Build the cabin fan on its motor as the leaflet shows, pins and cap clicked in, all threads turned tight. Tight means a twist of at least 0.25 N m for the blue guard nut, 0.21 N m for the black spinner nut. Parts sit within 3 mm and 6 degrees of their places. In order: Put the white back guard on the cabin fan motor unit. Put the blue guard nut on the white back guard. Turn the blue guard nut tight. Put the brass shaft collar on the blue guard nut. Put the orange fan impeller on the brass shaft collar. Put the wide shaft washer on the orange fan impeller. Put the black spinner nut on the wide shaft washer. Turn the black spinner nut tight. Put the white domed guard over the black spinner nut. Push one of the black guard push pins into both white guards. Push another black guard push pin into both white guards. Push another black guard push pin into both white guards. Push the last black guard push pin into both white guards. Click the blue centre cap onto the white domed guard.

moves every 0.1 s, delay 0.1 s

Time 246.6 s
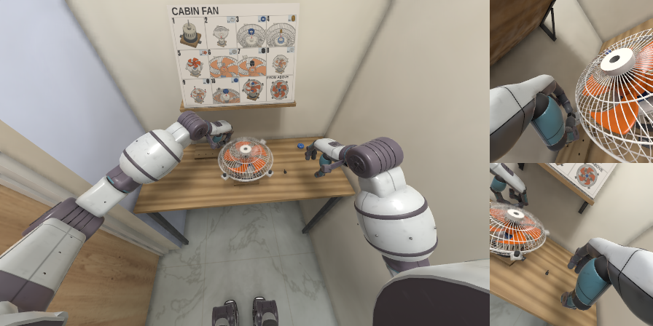C552 R568625347500599512490488599058t522519653i534597655m509597655e614641233 L473643398497597523436516424003t524461633i528431635m509444579e380610284 E495551

L500500501
L499493500t501501500i500499500
L498487499
L494489493t500504500i499497500
L491497488t500502500i499493500m500501506
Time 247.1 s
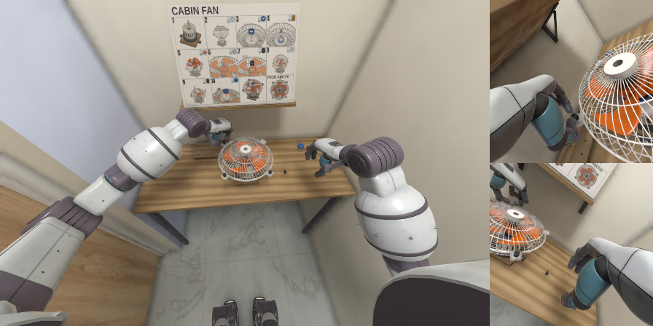C552 R568625347500599512490488599058t522519653i534597655m509597655e614641233 L471640395496597523436515424008t525465633i527428635m509444579e379609284 E495551

L493504490t499500500m500500507
L496506496t499497500m500500507
L499509499t500497500i500498500m500500507
L500511500t500497500m500501506
L500514500i499498502m500501505
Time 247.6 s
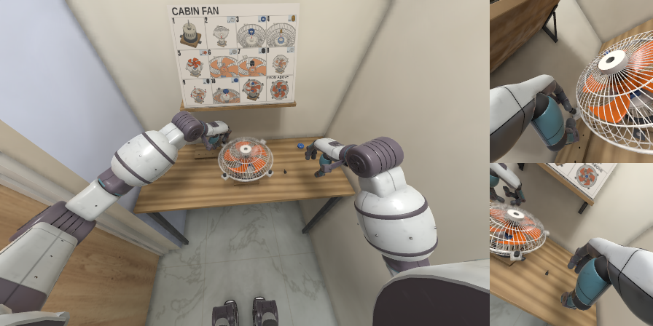C552 R568625347500599513490487599058t522519653i534597655m509597655e614641234 L470642394497597523436516425006t524462633i527425632m509445591e376610281 E495551

L499515501i499497503
L498514501i499496504
L498512501i499495505
L498506501i498495506
L498498501499499502500i498495507
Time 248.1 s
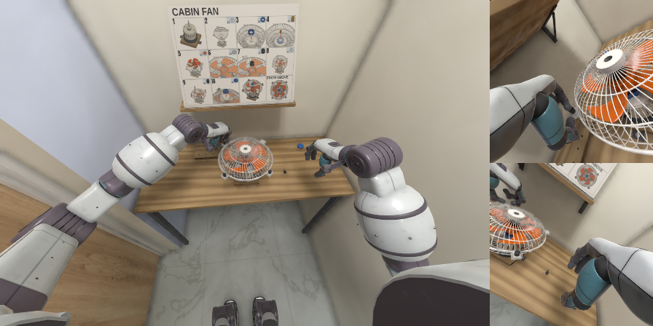C552 R568625347500599512490488599058t522519653i534597655m509597655e614641234 L470643394498597524436517425006t524461633i527424632m509445592e377611281 E495551

L498493502i498495507
L499490503i498494505
L500493502
Li501501498
L500500499i501504496
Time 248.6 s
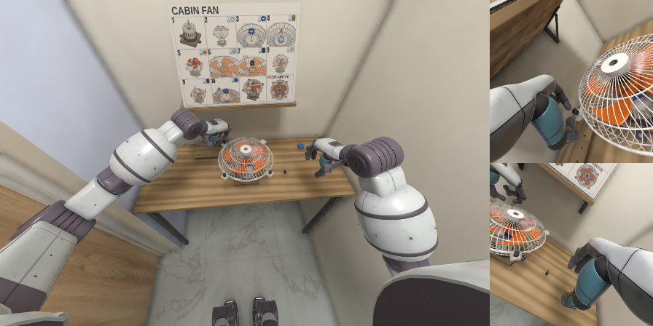C552 R568624347500599513490488599058t522519653i534597655m509597655e614641233 L470639394496597523437516424009t524461633i525419639m509445592e377609281 E495551

Lm500500501
hold
hold
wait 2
L500505500
L500510500
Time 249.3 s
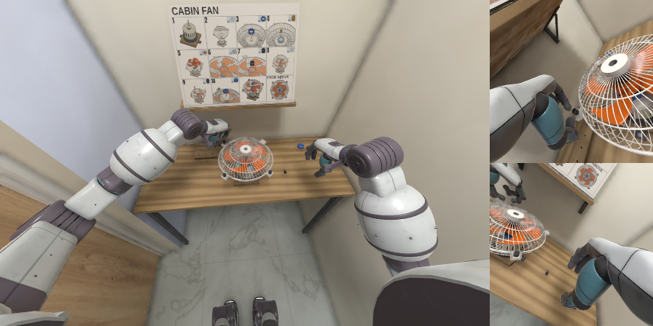C552 R568624347500599513490488599058t522519653i534597655m509597655e614641233 L470639394496597523437515424007t524461633i526422635m509445593e377609281 E495551

L500513500
L501511500
L500514500
L500516501i499498503
L499513501i499497504
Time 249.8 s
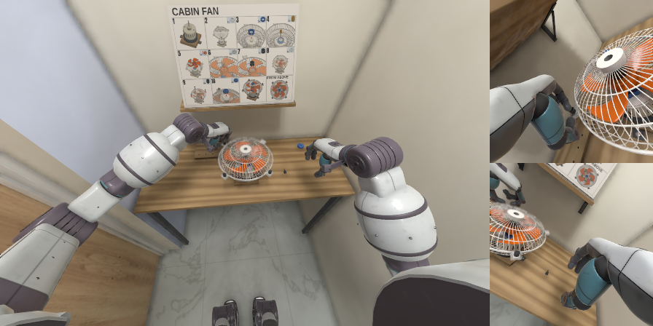C552 R568625347500599513490487599058t522519653i534597655m509597655e614641234 L470643395497597524437517424005t524461633i527425631m509445593e377611281 E495551

Li499496505
Li499495506
L499511500i498495507
L499505500i498494507
L499498500i498494508
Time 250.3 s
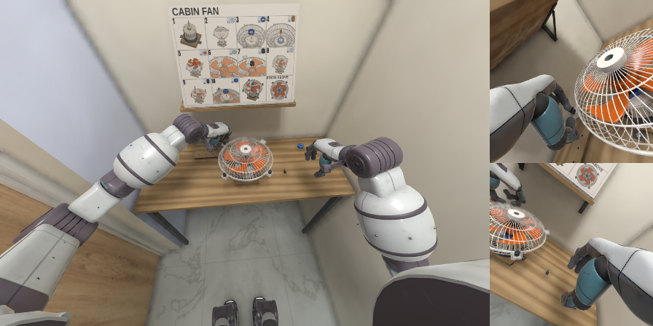C552 R568625347500599512490488599058t522519653i534597655m509597655e614641234 L470642394497597523437516424006t524461633i526423634m509445593e377611281 E495551

L499493501499501501500i498494507
L499490501i499495505
L500491501
Li501503496
Li501504495
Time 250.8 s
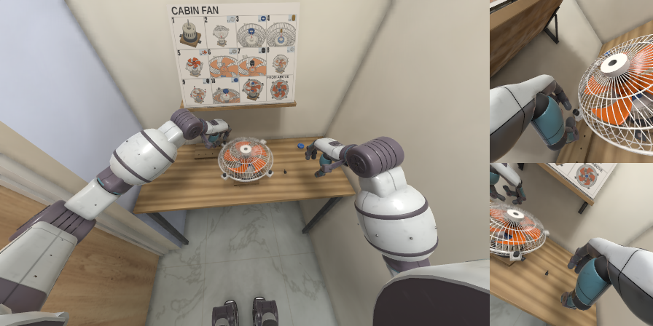C552 R568624347500599513490488599058t522519653i534597655m509597655e614641233 L470639394497597523436516425009t524461633i525419640m509445593e377609281 E495551

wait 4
L500501500
hold
hold
L499502500
hold
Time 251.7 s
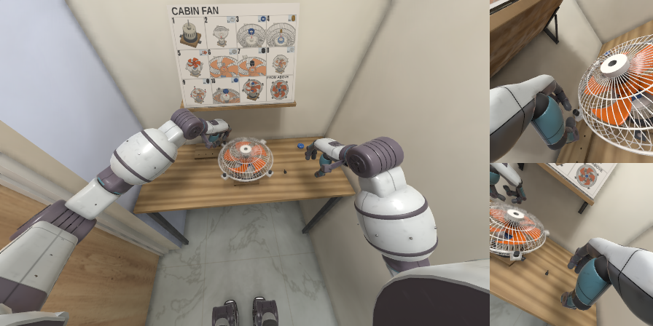C552 R568624347500599513490488599058t522519653i534597655m509597655e614641233 L470639394497597523436515425007t524461633i526422635m509445593e377609281 E495551

L500501500
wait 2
Rt500499500i500502500m500499499
Rt500492502i498510502m499487494
Rt500481502i494517502m498469476
Rt500475500i492522500m499461453
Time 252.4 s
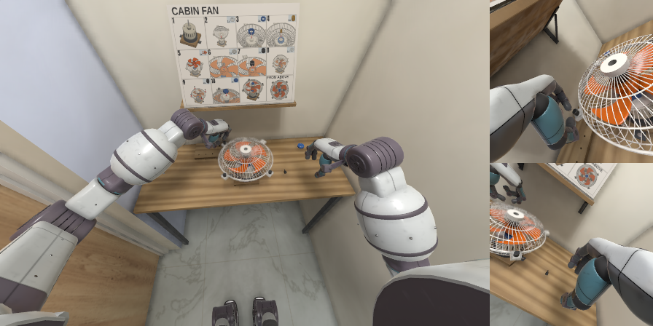C552 R568624347500599513490488599066t521506655i530612657m507574639e614641233 L470639394497597523436515425007t524461633i526422635m509445593e377609281 E495551

Rt500479498i491518497m501474453
Rt500485497i493514496m501488468
Rm501497484
hold
Rm500500495
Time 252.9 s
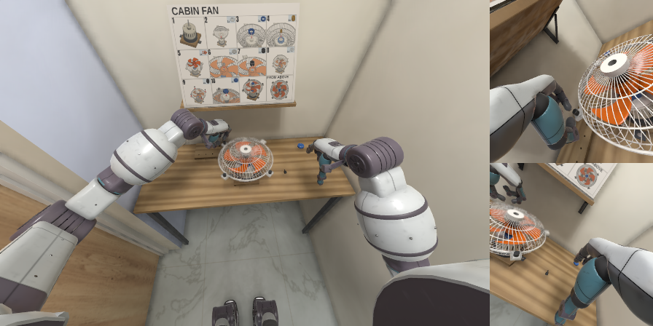C552 R568624347500599513490488599084t521487652i521629653m508554595e614641233 L470639394497597523436515425007t524461633i526422635m509445593e377609281 E495551

hold
hold
Re489506500
Re475514501
Re467517502
Re465517503
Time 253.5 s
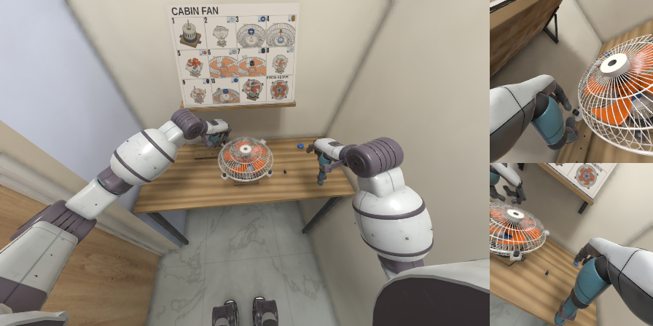C552 R568625347500599513490487599085t521486652i521629653m508554593e605646234 L470639394497597523436515425007t524461633i526422635m509445593e377609281 E495551

Re465515504
Re465514504
Re464512505
Re463511506
Re464510507
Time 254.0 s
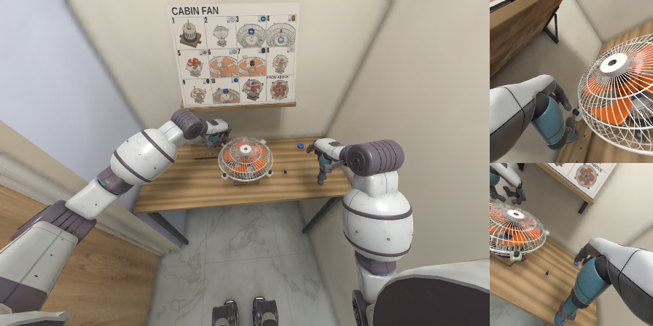C552 R568625347499599513490487599085t521486652i521629653m508554593e585653236 L470639394497597523436515425007t524461633i526422635m509445593e377609282 E495551

Re468508506 Le498498501
hold
hold
hold
hold
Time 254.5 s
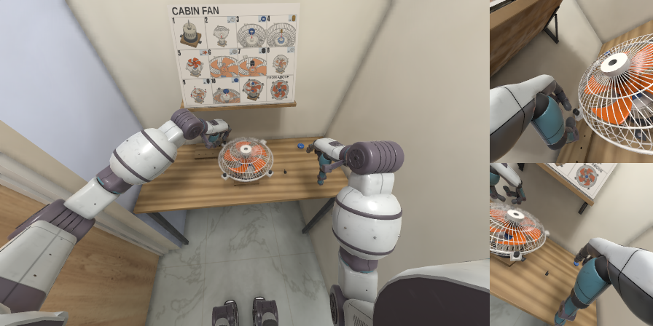C552 R568625347500599513490488599085t521486652i521629653m508554593e577655237 L470639394497597523436515424007t524461633i526422635m509445593e376609282 E495551

hold
hold
hold
hold
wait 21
R500503503501496500500t500501500i500492502e508499498 L497499495500496499500
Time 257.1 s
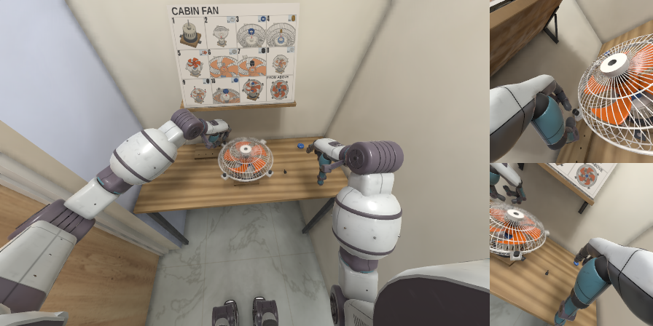C552 R568625347500599512490488599085t521486652i521629653m508554593e577655237 L470639394497597523436515425007t524461633i526422635m509445593e376609282 E495551

R499506506501492500500t500504501i500489502e520496494 L493497490499492499500
R499509508502488499500t500507501i500487501e531493491 L489495485499488498500
R499510509503485499500t500510501i500489500e530492492 L487491483500485497500
R499515510503483499500t500511501i500490500e522494492 L485496479499483497500
R498514512504482499500t500511500i500490500e517495494 L483493479498483497500
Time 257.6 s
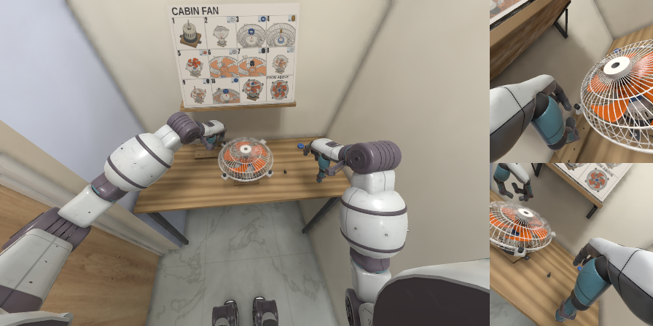C552 R567630351499599516467485593065t522497653i521611654m508554593e590652234 L464637386496598521456517412007t524461633i526422635m509445593e373613274 E495551

R498514512505482499500t500511500i500489494e516495495 L483492479498482496500
R498516511505482499500t500511500i501489488e515495495 L484494478498482496500
R498516511506482499500t500509498i502490484 L484494477498482497500
R498514511507483499500t501510491i503491486 L484492478499482498500
R497516511507483499500t502510485i502491492 L484494478498482498500
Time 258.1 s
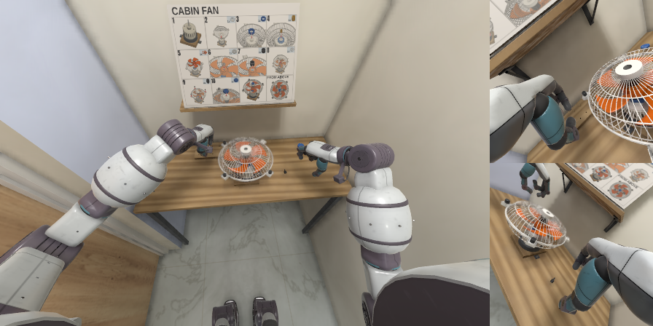C552 R566637358496597524440479577042t522512653i523594640m508554593e599649233 L456633375498598517486517402007t524461633i526422635m509445593e371617264 E495551

R497516511507483498500t502510482i502490497 L483493479498482497500
R497516510508483498500t501508488i501495500e510496501 L484494480498483497500
R496517510508483498500t500509494i500495500e507497502 L486495481498485498500
R496517510508484498500t500510498i500497500 L490496485498488499500
R496515510509484497500 L493496490499492499500
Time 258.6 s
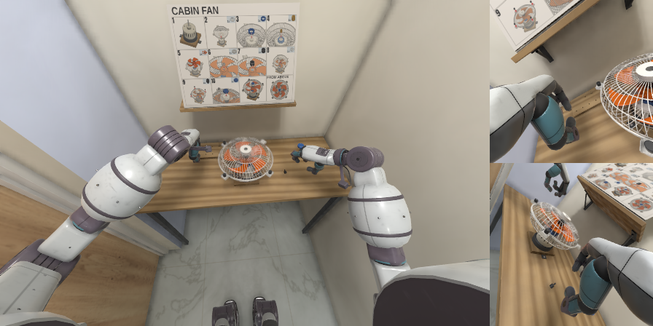C552 R564646364490593536417472548019t524529634i526583635m508554593e605646234 L447629363499599514519514403007t524461633i526422635m509445593e371620259 E495551

R496517509509485497500t500503500 L497500495499496500500
R496517509509485497500t500501500
R495517509510485496500t500501500
R494516509510485495500t500499499i500498499
R494516508510486495500t501502499i501496499m500500498e500499507
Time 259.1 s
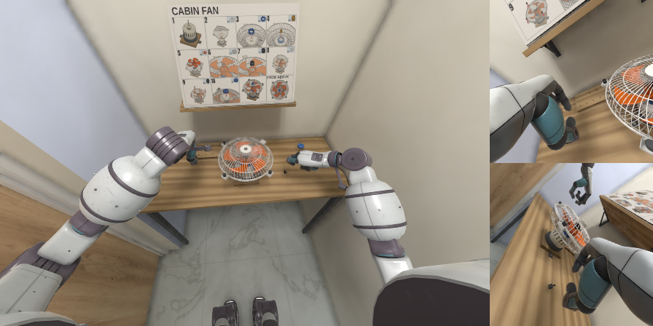C552 R561654369485587547406473520014t524534633i526582635m508554593e609644237 L446629362498599513522513403007t524461633i526422635m509445593e371621258 E495551

R495517508511486495500t501500500i500499500m500500501e498500506
R493518507511487494500t500502500i500499500m500500499
R493516507511487493500t500501501i500502501m500500501
R494516507511487493500
R494517506511488493500
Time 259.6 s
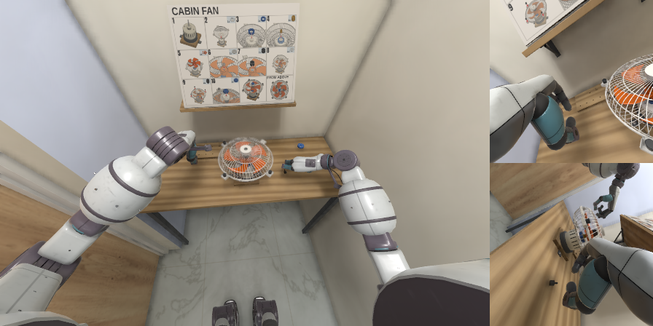C552 R557663374481578560402483490012t524535633i526580635m508554592e609643240 L446629362498599513522513403007t524461633i526422635m509445593e371621258 E495551

R493518505510490492500
R494517504508491493500
R496518502505495496500
R499519501502498498500
R500512500
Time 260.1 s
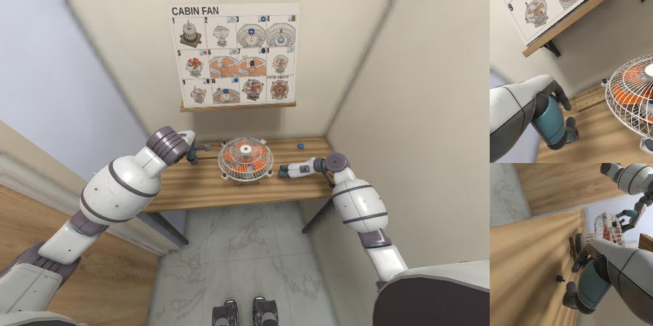C552 R555674376479570568404497473013t524535634i526581635m508554593e608644241 L446629362498599513522513403007t524461633i526422635m509445593e371621258 E495551

hold
hold
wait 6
L500499500
hold
hold
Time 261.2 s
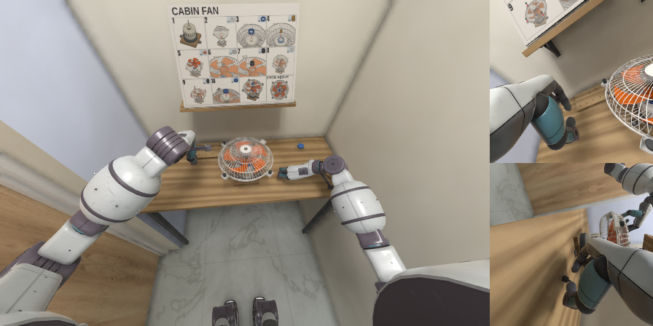C552 R555675377479571568404497473013t524535634i526581635m508554593e608644241 L446629362498599513522513403007t524461633i526422635m509445593e371621259 E495551

hold
R503501501500497500500
R506501503500493500500
R508500504500491500500
R509501504500491500500
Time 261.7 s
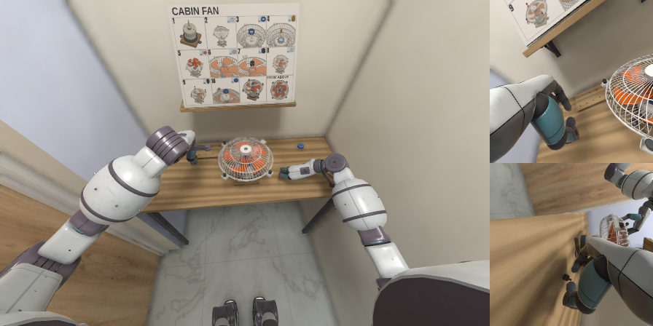C552 R557675377472570565407497464013t524535634i526581635m508554593e610642245 L446629362498599513522513403007t524461633i526422635m509445593e371621259 E495551

R509502504500491500500
R508500504500491500500
R504500505500494500500
R500501508500497500500
R496502509
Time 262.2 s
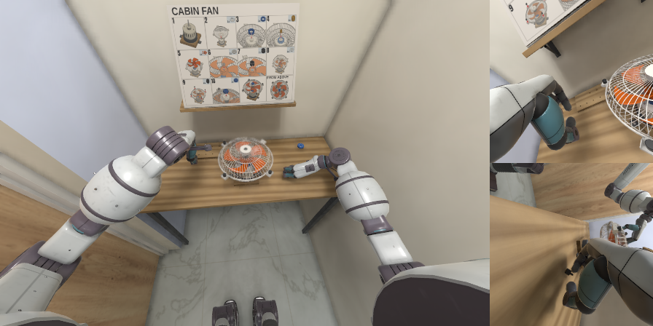C552 R559676380465570562412497453013t524535634i526581635m508554593e612639252 L446629362498599513522513403007t524461633i526422635m509445593e371621259 E495551

R495502509
R494501503
R493500496
R491499488
R491499484
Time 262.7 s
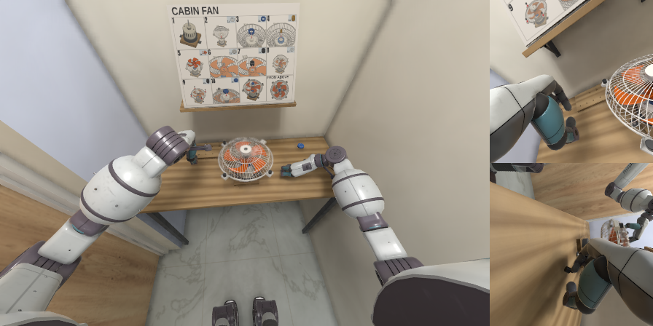C552 R555676380465570562412497454013t524535634i526581635m508554593e611640252 L446629362498599513522513403007t524461633i526422635m509445593e371621258 E495551

R495499489
hold
hold
hold
hold
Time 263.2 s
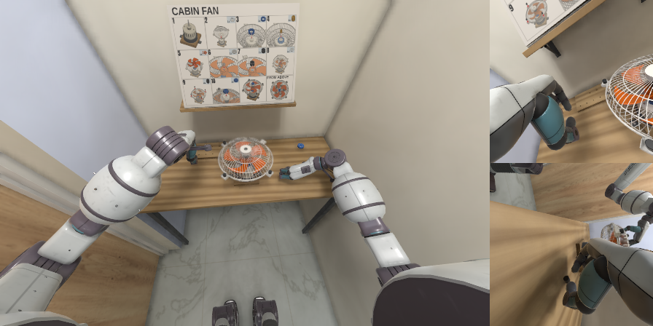C552 R554676377465570562412497454012t524535634i526581635m508554593e611640250 L446629362498599513522513403007t524461633i526422635m509445593e371621258 E495551

hold
hold
R496502504500497500500
R493505507499494500500
R493508507499495500500
